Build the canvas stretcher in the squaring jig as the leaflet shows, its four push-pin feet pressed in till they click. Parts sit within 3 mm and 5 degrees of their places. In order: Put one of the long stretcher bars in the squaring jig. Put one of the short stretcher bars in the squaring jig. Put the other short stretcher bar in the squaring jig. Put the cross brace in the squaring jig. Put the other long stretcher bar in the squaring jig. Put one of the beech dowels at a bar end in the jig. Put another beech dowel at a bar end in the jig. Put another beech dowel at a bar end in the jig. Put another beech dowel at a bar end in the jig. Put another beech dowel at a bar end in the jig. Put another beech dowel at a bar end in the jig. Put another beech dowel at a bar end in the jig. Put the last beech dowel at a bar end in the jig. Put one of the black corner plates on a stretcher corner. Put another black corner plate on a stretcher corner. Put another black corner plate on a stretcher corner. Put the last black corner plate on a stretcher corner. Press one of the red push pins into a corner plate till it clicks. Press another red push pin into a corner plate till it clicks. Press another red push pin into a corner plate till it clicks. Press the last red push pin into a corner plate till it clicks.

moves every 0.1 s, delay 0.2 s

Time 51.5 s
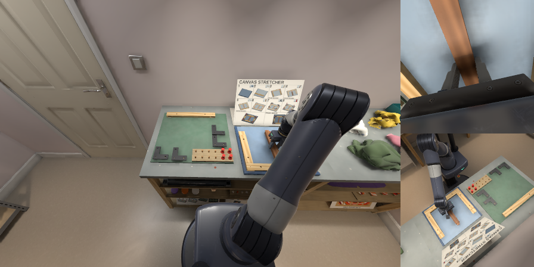C549 R608663360500600500600500498033e572548308

hold
hold
R499499500
hold
R499499500
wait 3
R499501497
R499503496499500500500
R499506497
R499507498
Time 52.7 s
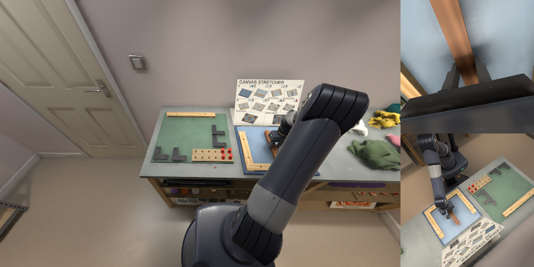C549 R608664360500600500600500498033e572548308

R500505499
R500501499
hold
hold
hold
R500500497
